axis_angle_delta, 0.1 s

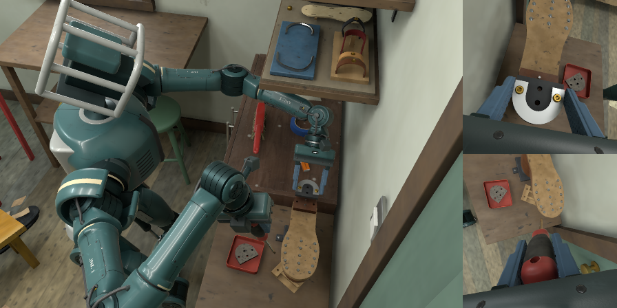R 415 -277 424, 34 13 -93, 93 -19 31, 32. L 578 -36 240, -14 -68 -72, -98 19 1, 65. Base. Camera 367 -731 1186, -1 65 -76, 100 2 0

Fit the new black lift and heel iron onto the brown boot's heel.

right position: 0.0 0.0 0.1; gripper: 0.0
left position: -0.3 -1.7 -0.6; rotation: -0.01 0.71 -0.71 0.7; gripper: 5.5
